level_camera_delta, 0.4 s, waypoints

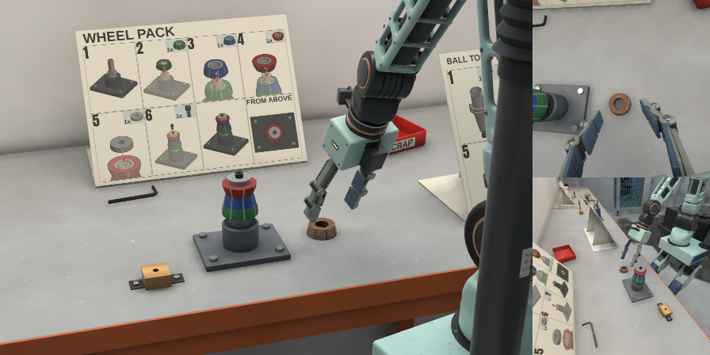R 105 667 1310, -22 91 35, 84 -1 55, 72. Camera 734, 0 43 90, 100 1 0

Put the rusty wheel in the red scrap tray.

R487542514500500500500
